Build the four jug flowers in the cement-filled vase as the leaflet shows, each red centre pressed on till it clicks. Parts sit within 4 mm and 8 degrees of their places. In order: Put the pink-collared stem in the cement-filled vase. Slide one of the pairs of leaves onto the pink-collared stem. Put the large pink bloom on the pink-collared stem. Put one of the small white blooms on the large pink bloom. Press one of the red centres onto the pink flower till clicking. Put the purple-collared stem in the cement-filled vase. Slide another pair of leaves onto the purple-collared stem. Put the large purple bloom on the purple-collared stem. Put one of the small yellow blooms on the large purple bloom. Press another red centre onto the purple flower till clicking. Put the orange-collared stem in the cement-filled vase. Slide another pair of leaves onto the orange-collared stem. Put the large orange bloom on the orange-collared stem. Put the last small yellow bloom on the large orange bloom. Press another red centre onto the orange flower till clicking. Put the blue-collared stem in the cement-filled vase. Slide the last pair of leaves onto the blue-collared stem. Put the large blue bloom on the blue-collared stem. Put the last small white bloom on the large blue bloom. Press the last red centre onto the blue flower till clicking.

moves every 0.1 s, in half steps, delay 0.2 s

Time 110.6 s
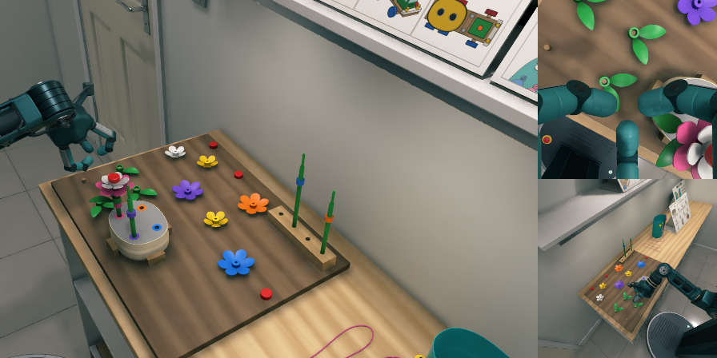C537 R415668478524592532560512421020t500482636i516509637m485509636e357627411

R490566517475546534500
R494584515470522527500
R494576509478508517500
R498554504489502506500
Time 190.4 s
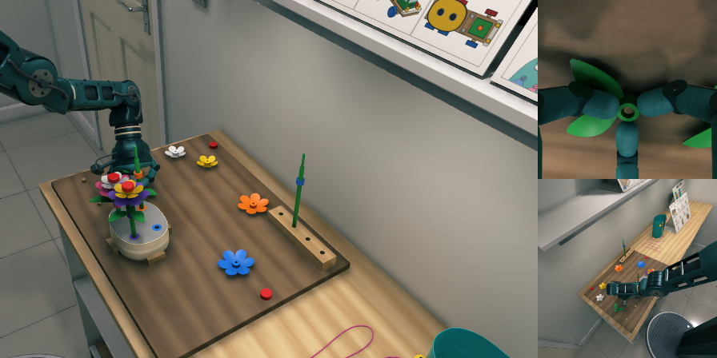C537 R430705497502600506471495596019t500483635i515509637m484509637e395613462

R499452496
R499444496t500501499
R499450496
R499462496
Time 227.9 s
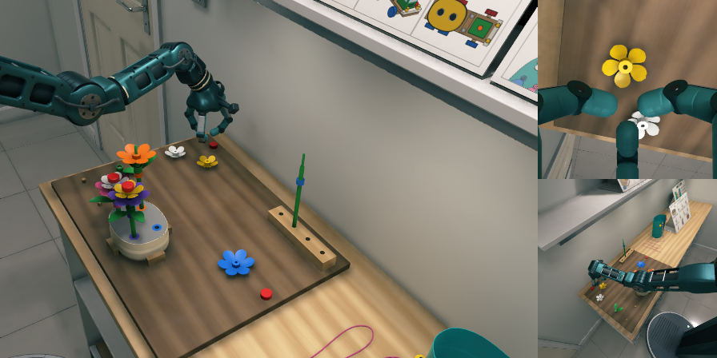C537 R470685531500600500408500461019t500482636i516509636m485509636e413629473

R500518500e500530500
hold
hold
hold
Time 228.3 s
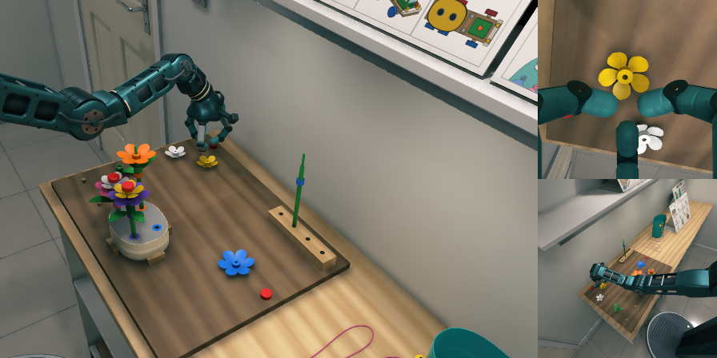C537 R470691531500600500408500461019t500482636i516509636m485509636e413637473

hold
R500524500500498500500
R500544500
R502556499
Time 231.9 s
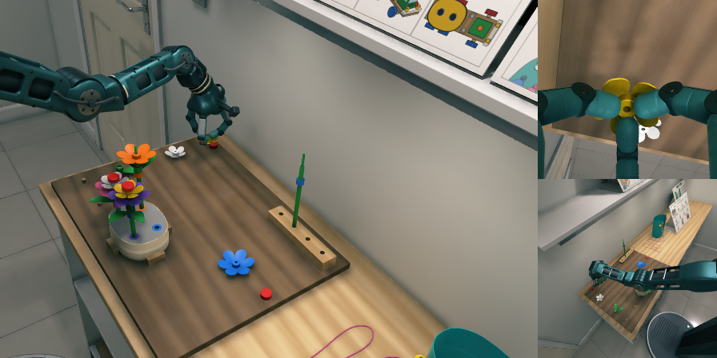C537 R470686531500600501408500460012t500485636i513507636m489507636e413626473

R500456500e501454502
R500456500t500507496i491496494m508496494e501454502
R500454500e501454502
R500456500e501454502
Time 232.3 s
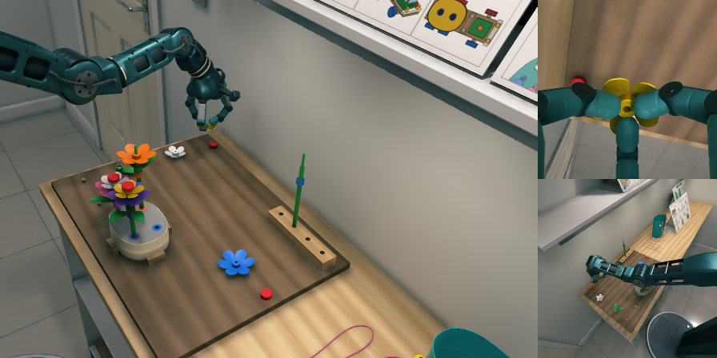C537 R470674531500600500408500460012t500485636i513507636m489507636e413617472

R500456500e501454502
R500456500e501454502
R500456500e501454502
R499456498i491496494m508496494e500456500
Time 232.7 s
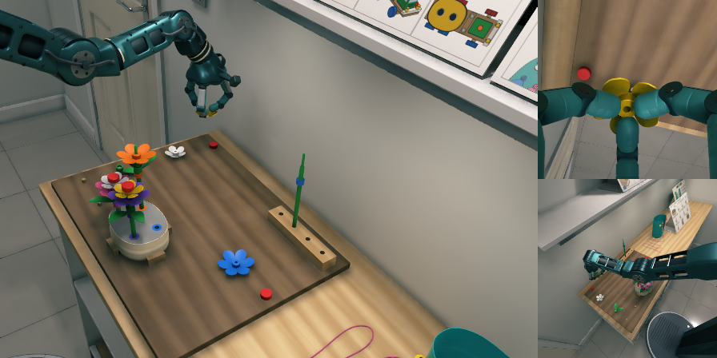C537 R470664531500600500408500460012t500485636i513507636m489507636e413607473

R500458500i491496494m508496494e500454500
R500466500i491496494m508496494e501454502
R500476500i491496494m508497494e501464502
R500488500i491496494m508497494
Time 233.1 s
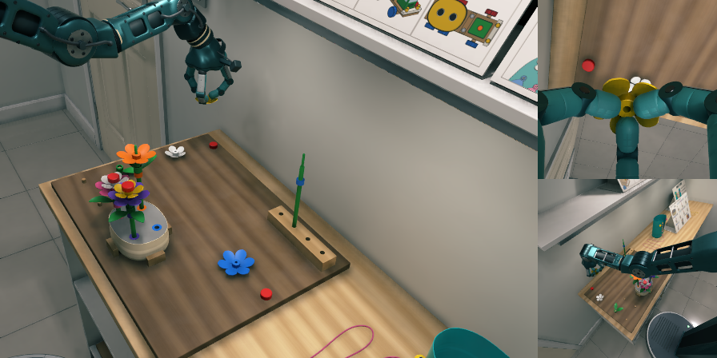C537 R470655531500600500408500460012t500485636i513507636m489507636e413597472

Ri491497494m508497494
Ri491497494m508497494
Ri491497494m508497494
Ri491497494m508497494
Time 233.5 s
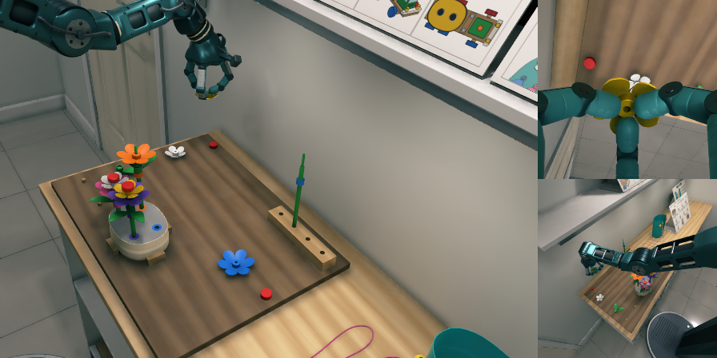C537 R470653531500600500408500460012t500485636i513507636m489507636e413592473

R499498498i491497494m508497494
R495496486500502500500i491497494m508497494
R486494468498504501500i491497494m508497494
R475490446498510501500i491497494m508497494
R466484428500518500500t500507495i490496493m509496494
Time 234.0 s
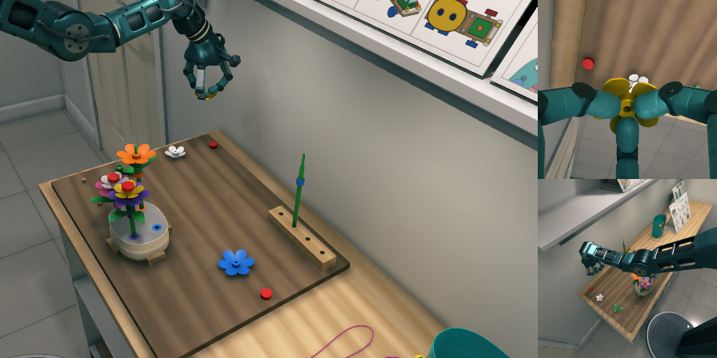C537 R469653529500600500408500461012t500485636i513507636m489507636e412594472

R460482417500526500500t500508494i488496492m510496492
R459484416498532501500t500509493i487495491m512495491
R461484419497534502500i487495491m512495491
R461484419497534502500i487495491m512495491
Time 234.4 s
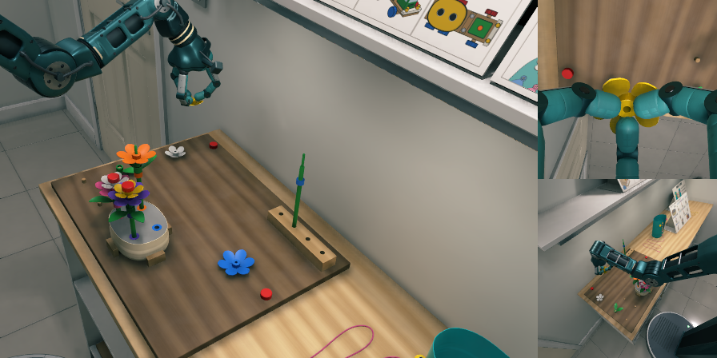C537 R462649514500600501403500475012t500485636i513507636m489507636e405607461

R463484421497534502500i487495491m512495492
R461484419497536502500i487495491m512495492
R463484418497534502500i487495491m512495492
R463484418497534502500i487495491m512495491
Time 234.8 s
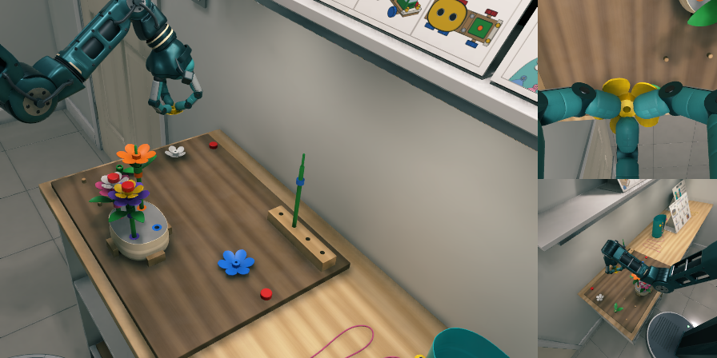C537 R454646496499600500400499500012t500485636i513507636m489507636e398616452

R461484419498532501500i487495491m512495491
R461484419498526501500i487495491m512495491
R468486431497518502500i487495491m512495491
R479490453i487496491m512495491
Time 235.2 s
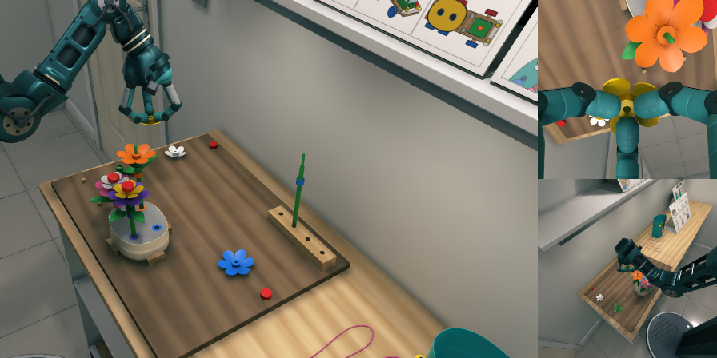C537 R445642479499600501403499524012t500485636i513507636m489507636e392621444

R489494476498502501500t500509494i487496492m512496492
R496498491t500506496i490497494m509497494
Ri490497494m509497494
Ri490497494m509497494
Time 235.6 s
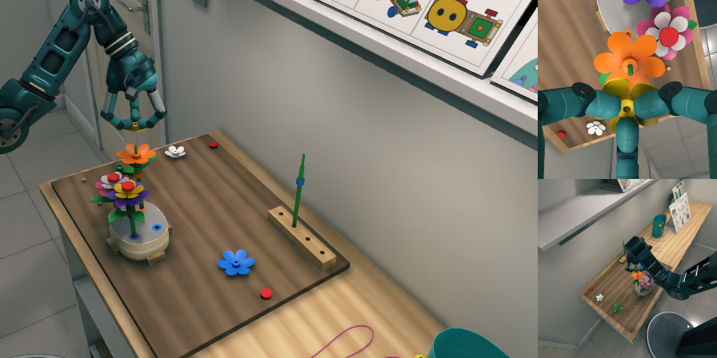C537 R441641470498600500404498529012t500485636i513507637m489507636e389624439

Ri490498494m509497494
R499512496i490498494m509497494
R496528488i490498494m509497494
R496536488502500499500i490498494m509497494
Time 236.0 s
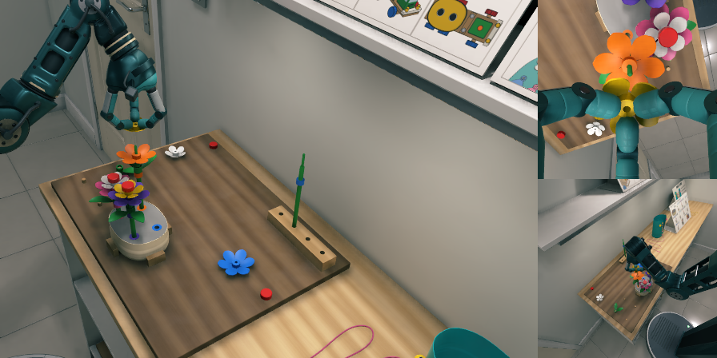C537 R441641470498600500404498529012t500485636i513507637m489507636e389624439

R498532491i490498494m509497494
R499522496i490498494m509497494
Ri490498494m509497494
Ri490498494m509497494
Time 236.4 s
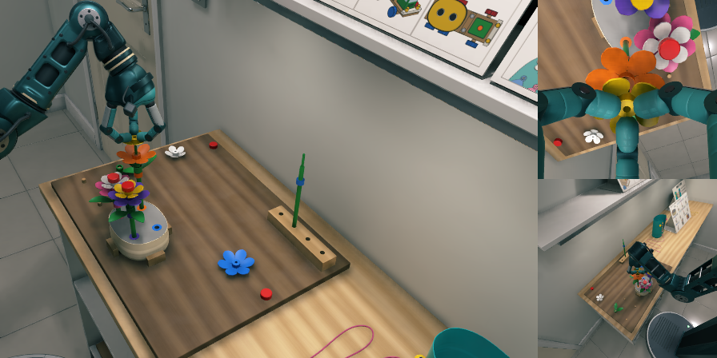C537 R440648468498600500404498529012t500485636i513507637m489507636e385625434

Ri490498494m509497494
Ri490498494m509497494
R500502500503498500500i490498494m509497494
R500506500i490498494m509497494
R500510500i490498494m509497494
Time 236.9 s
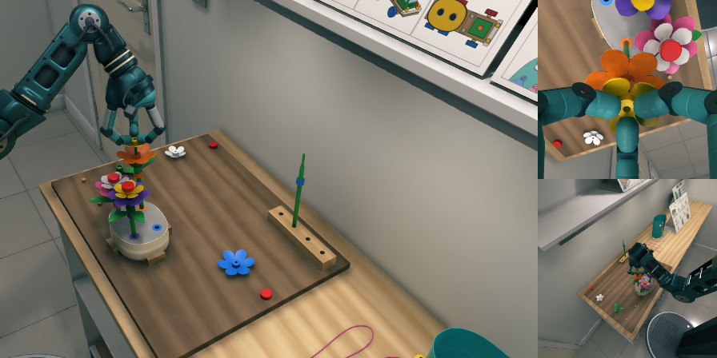C537 R440648468498600500404498529012t500485636i513507637m489507636e384626434

R500510500i490498494m509497494
R500510500i490498494m509497494
R500510500i490498494m509497494
R500510500i490498494m509497494
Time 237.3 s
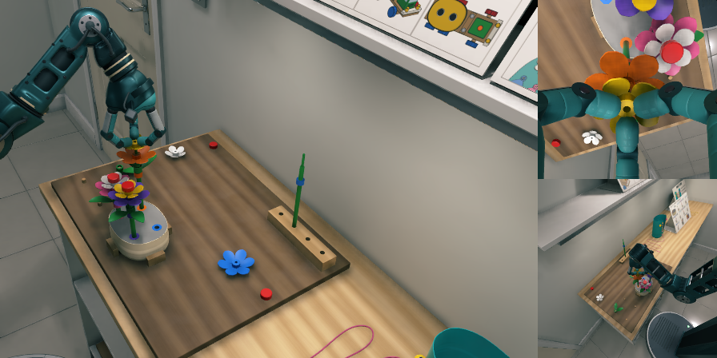C537 R440650468498600502404498529012t500485636i513507637m489507636e384626433

R500510500i490498494m509497494
R500510500i490498494m509497494
R500510500i490498494m509497494
R500510500i490498494m509497494
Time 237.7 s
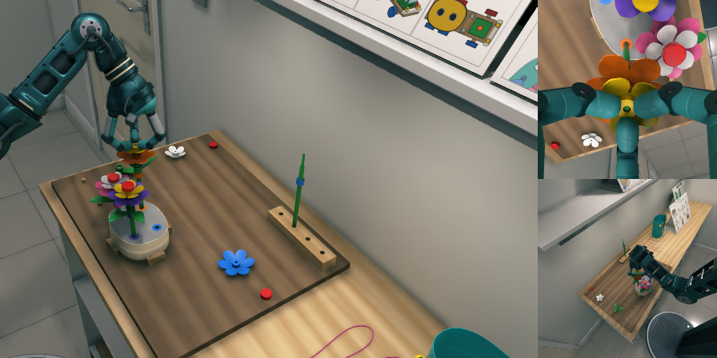C537 R440652468498600502404498529012t500485636i513507637m489507636e383626432

R500508500i490498494m509497494
R500506500i490498494m509497494
Ri489498494m510497494
Rt500507495i488497492m511497492
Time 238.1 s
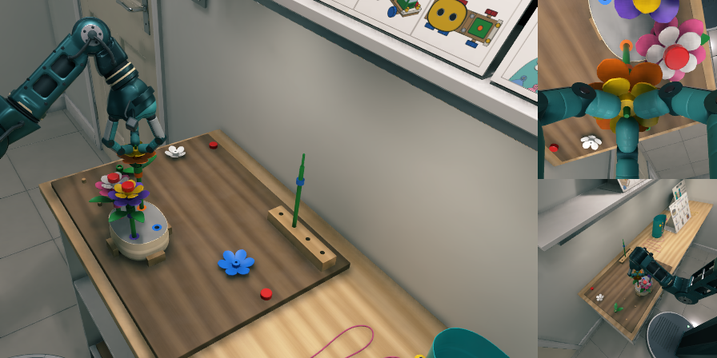C537 R440654468498600502404498529012t500485636i513507637m489507636e382626431

R500500500t500509494i487497491m512496491
Ri487497491m512496491
Ri486497491m512496491
Ri486497491m512496491
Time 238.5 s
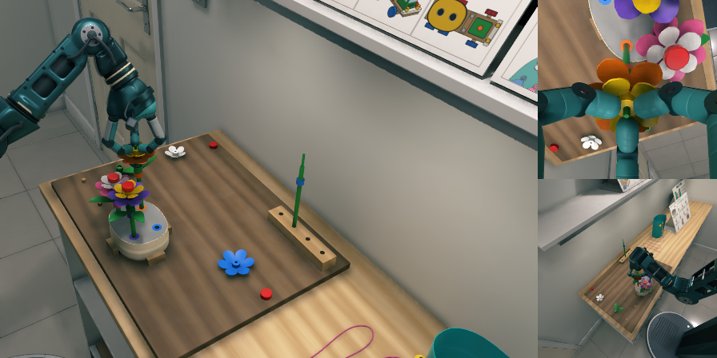C537 R440654468498600502404498529012t500485636i513507636m489507636e382626431

Ri486497491m512496491
Rt500508494i486497491m512496491
Rt500504497i493498496m507498496
R500498500t500500501i499500500m501500500
R500496500t500499500i501500500m499500500
R500494500t500498500i502501500m498501500
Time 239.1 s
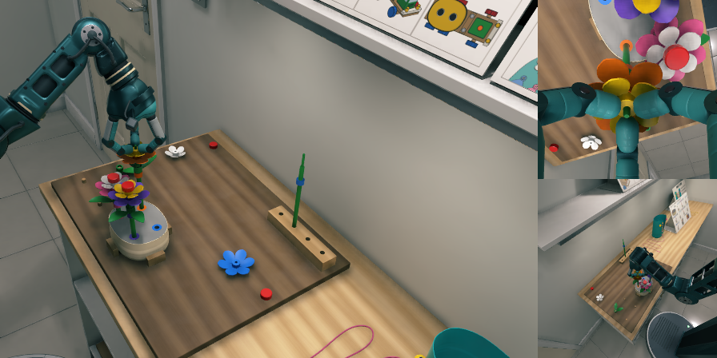C537 R440654468498600502404498529012t500485636i513507636m489507636e382626431

R500488500t500497500i503502500m497502500
R500478500m496502500
R500474500
R500474500
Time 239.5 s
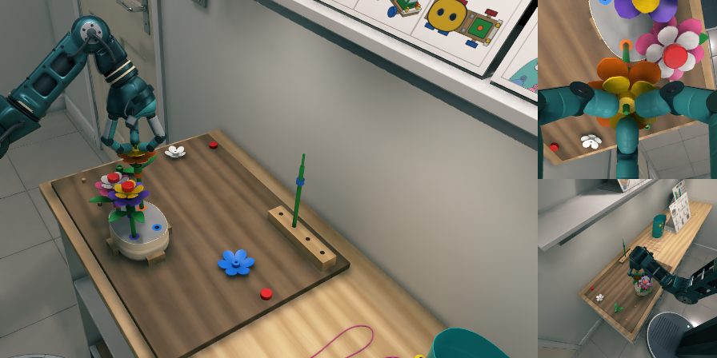C537 R440653468498600502404498529016t500483637i514508637m487507636e383626432

R500480500
R501490502
hold
hold
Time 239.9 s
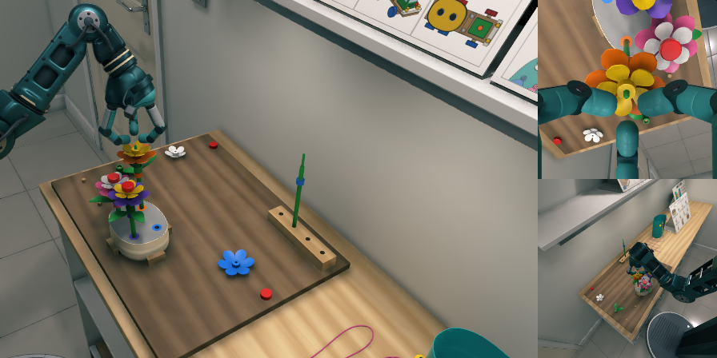C537 R440647468499600502404498529020t500482637i516509637m484509636e384626434

hold
R502492519500496500500t500495500i504502500m496502500
R503482540502492499500
R505472559504484495500
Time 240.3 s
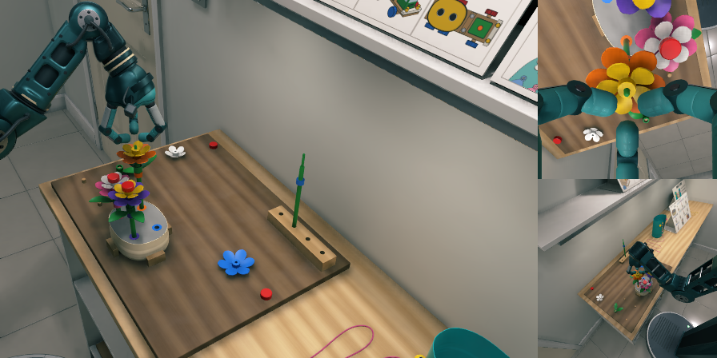C537 R440647468498600502404498528020t500482637i516509637m484509636e385625434

R505468569505476494500
R505466574507470492500
R506468571508468491500
R505468569507468490500
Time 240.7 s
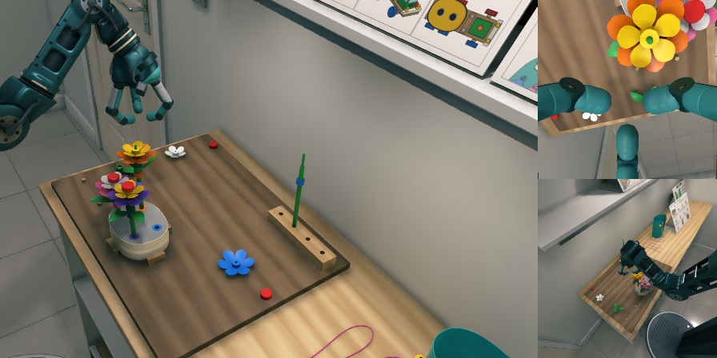C537 R441642479501600504402500517028t500477637i519511637m481511637e388623440

R505468569507466490500
R505468569507466490500
R505468569507468490500
R504466572504470489500
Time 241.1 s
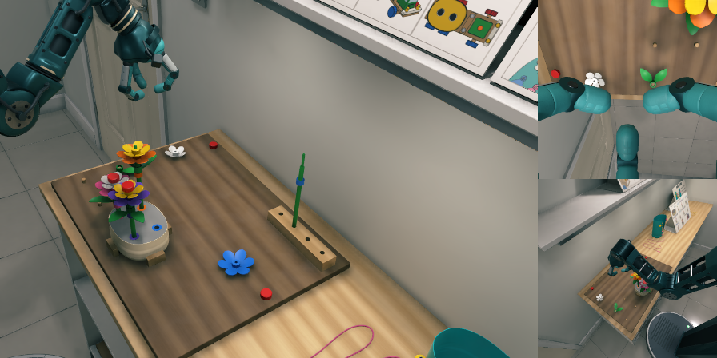C537 R443634497507599510401508490029t500477637i519511637m481511637e390620447

R506468571503474490500
R506472558502484493500
R503480540503492498500
R501490522
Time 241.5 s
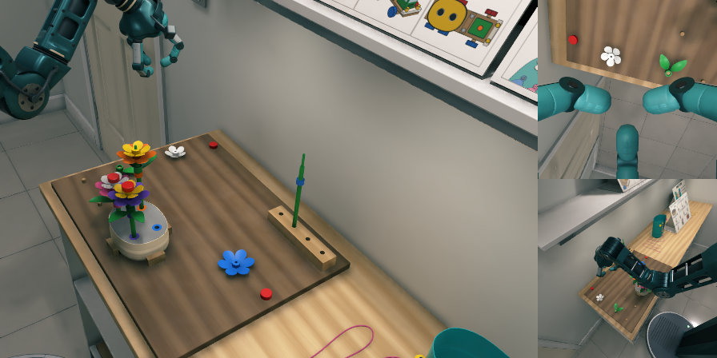C537 R444627512512598514406515470029t500477637i519511637m481511637e393616455

hold
hold
hold
hold
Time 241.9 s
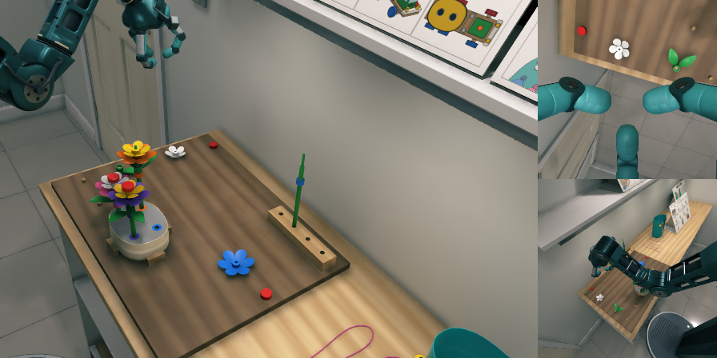C537 R444625516512598515407516468029t500477637i519511637m481511637e394614459

hold
R500504500
R500512500e500514500
R500522500e500524500
R500530500e500532500
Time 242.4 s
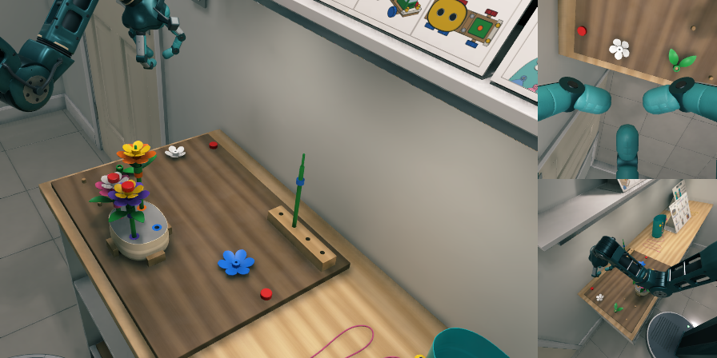C537 R444626516512598515407516468029t500477637i519511637m481511637e394614459

R500536500e499538498
R500546500e498544497
R500550500e496546495
R500548500e498544497
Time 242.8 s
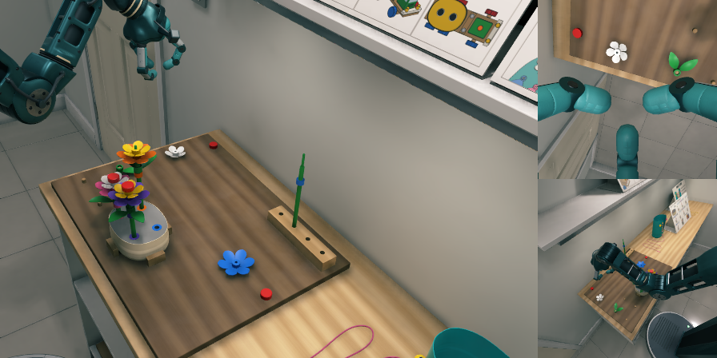C537 R444633516512598516407516468029t500477637i519511637m481511637e394621458

R500542500e499542498
R500540500e500542500
R500542500e500542500
R500542500e499544498
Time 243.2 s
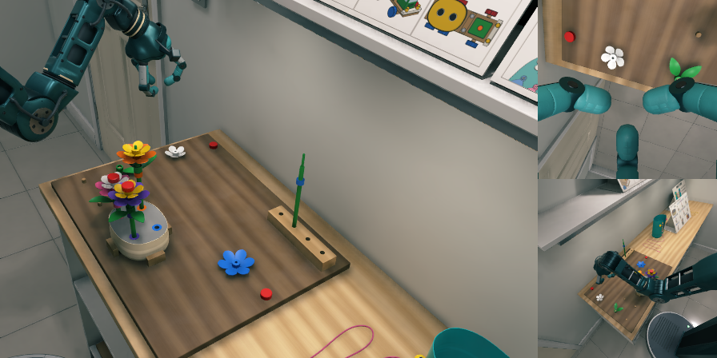C537 R444643516512598516407516468029t500477637i519511637m481511637e394630458

R500540500e500542500
R499542498e500542500
R500540500e500542500
R500542500e500542500
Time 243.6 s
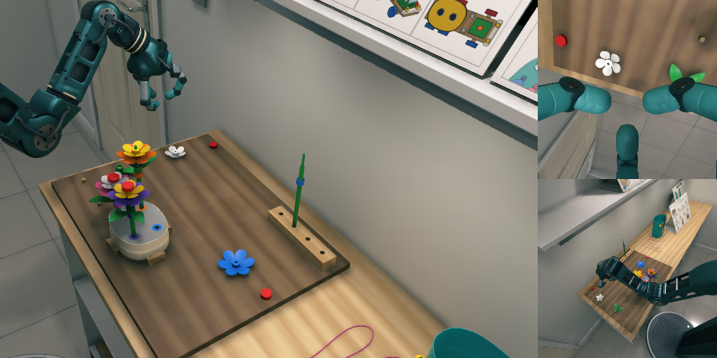C537 R444651516512598516407516468029t500477637i519511637m481511637e394639458

R500540500e500542500
R500542500e499542498
R500540500e500542500
R500542500e500542500
